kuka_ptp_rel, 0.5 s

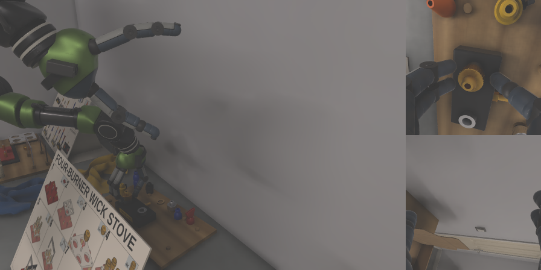R joints 5 13 127 0 -104 0, 651 -272 471, 97 -8 -24, 24 -2 97, 126, tips 0 -75 146, 12 74 147, -12 74 147. L joints -16 16 70 -23 -69 -125, 558 107 59, -18 -11 -98, 81 55 -21, 38, tips 0 28 145, 12 -27 146, -12 -27 146. Torso joints 826. Base. Camera 632 -699 562, 17 91 -37, 98 -19 0

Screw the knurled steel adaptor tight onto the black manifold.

R: PTP_REL {A1 0.00, A2 0.03, A3 -0.07, A4 0.00, A5 0.03, A6 0.00}
L: PTP_REL {A1 -0.43, A2 2.35, A3 3.08, A4 2.29, A5 5.07, A6 -12.07}
L: GRIP(37.4)
